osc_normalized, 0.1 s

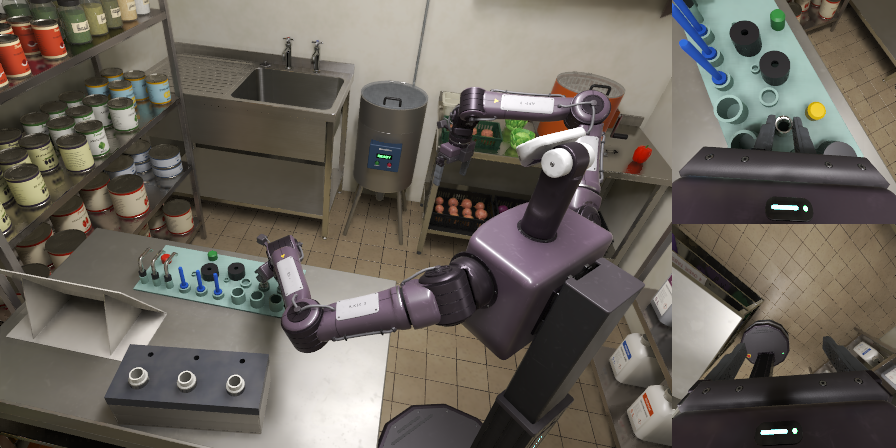R 484 -242 354, 0 0 -100, 0 -100 0, 110. L 652 355 70, 56 15 -82, 25 -97 0, 24. Base. Camera -270 779 1109, 62 -47 -63, -57 -82 6

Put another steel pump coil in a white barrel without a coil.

[0.000, 0.000, 0.000, 0.000, 0.000, 0.000, -1.00, -0.014, 0.028, 0.100, -0.001, 0.000, 0.006, 0.65, 0.000, 0.000, 0.000]
